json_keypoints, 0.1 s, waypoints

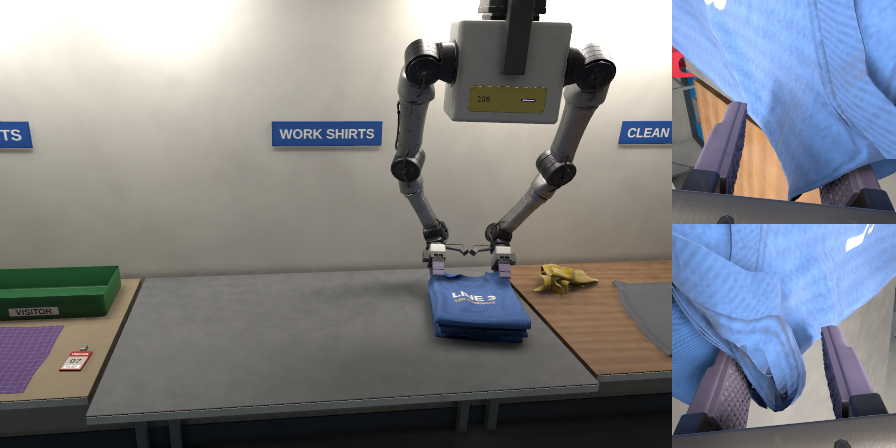R -109 -117 93, 74 0 -67, 67 1 74, 50. L -107 112 95, 75 0 -67, -67 1 -75, 50. Base. Camera 1685 -403 944, -94 -4 -35, -5 100 2
{"right": {"points": [-198.5, -116.9, 173.4, -132.5, -116.8, 67.2, -85.7, -116.3, 119.5]}, "left": {"points": [-197.0, 112.1, 174.6, -130.7, 112.8, 68.7, -84.2, 112.2, 120.8]}, "base": [0.0, 0.0, 0.000]}

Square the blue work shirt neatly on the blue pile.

{"right": {"points": [-195.6, -117.5, 177.1, -130.6, -117.2, 69.6, -81.3, -116.6, 125.0]}, "left": {"points": [-194.4, 112.6, 178.1, -128.6, 113.0, 71.1, -79.9, 112.4, 126.5]}}
